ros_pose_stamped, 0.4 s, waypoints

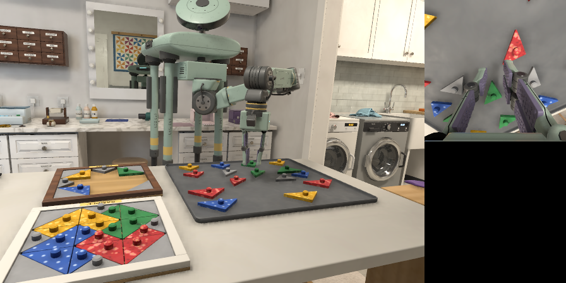R 692 -73 79, 0 -1 -100, -72 -69 0, 26. Base. Camera 1373 -589 293, -86 47 -19, 47 88 4
pose: {position: {x: 0.6924, y: -0.0728, z: 0.0792}, orientation: {x: 0.920, y: -0.393, z: 0.002, w: 0.002}}
gripper: {position: 0.0260}
base: {forward: 0.0000, left: 0.0000, turn_left: 0.000}

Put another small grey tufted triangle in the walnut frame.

pose: {position: {x: 0.7142, y: 0.0308, z: 0.0627}, orientation: {x: 0.879, y: -0.477, z: 0.000, w: 0.000}}
base: {forward: 0.0001, left: 0.0001, turn_left: 0.000}
